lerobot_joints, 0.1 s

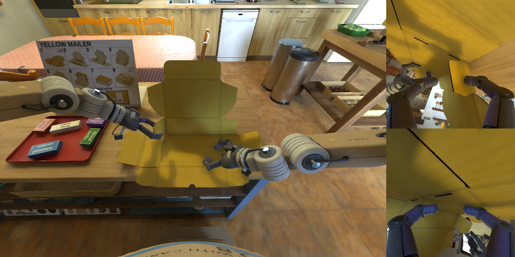R joints 77 39 -108 124 -15 -44 -4, 403 -65 8, 54 55 -64, -76 64 -9, 45, tips 0 -31 130, 0 31 130. L joints 95 43 -109 94 -30 22 3, 463 128 58, 12 -72 -69, 86 42 -28, 46, tips 0 32 130, 0 -30 131. Torso joints 465. Base. Head 0 48. Camera 102 1 483, 67 0 -75, 0 -100 0
{"right_j1.pos": 77.3, "right_j2.pos": 39.2, "right_j3.pos": -108.4, "right_j4.pos": 124.3, "right_j5.pos": -15.3, "right_j6.pos": -43.9, "right_j7.pos": -3.9, "right_grip.pos": 36, "right_thumb_x.pos": 0.0, "right_thumb_y.pos": -31.2, "right_thumb_z.pos": 130.2, "right_index_x.pos": 0.0, "right_index_y.pos": 30.5, "right_index_z.pos": 130.3, "left_j1.pos": 94.7, "left_j2.pos": 43.0, "left_j3.pos": -109.2, "left_j4.pos": 94.0, "left_j5.pos": -29.8, "left_j6.pos": 21.6, "left_j7.pos": 2.5, "left_grip.pos": 36, "left_thumb_x.pos": 0.0, "left_thumb_y.pos": 32.2, "left_thumb_z.pos": 130.3, "left_index_x.pos": 0.0, "left_index_y.pos": -30.3, "left_index_z.pos": 130.7, "t1.pos": 465.1, "forward.pos": 0.0, "left.pos": 0.0, "turn_left.pos": 0.0, "pan.pos": 0.0, "tilt.pos": 48.1}

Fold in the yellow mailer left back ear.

{"right_j1.pos": 76.6, "right_j2.pos": 38.5, "right_j3.pos": -108.8, "right_j4.pos": 123.6, "right_j5.pos": -14.7, "right_j6.pos": -44.7, "right_j7.pos": -5.3, "right_grip.pos": 41, "right_thumb_x.pos": 0.0, "right_thumb_y.pos": -30.6, "right_thumb_z.pos": 129.9, "right_index_x.pos": 0.0, "right_index_y.pos": 37.4, "right_index_z.pos": 134.5, "left_j1.pos": 93.5, "left_j2.pos": 41.0, "left_j3.pos": -107.0, "left_j4.pos": 98.1, "left_j5.pos": -29.1, "left_j6.pos": 16.1, "left_j7.pos": 6.6, "left_grip.pos": 35, "left_thumb_x.pos": 0.0, "left_thumb_y.pos": 30.9, "left_thumb_z.pos": 129.9, "left_index_x.pos": 0.0, "left_index_y.pos": -31.1, "left_index_z.pos": 130.8, "t1.pos": 464.8, "forward.pos": 0.1, "left.pos": -0.1, "turn_left.pos": 0.0, "pan.pos": 0.0, "tilt.pos": 48.0}
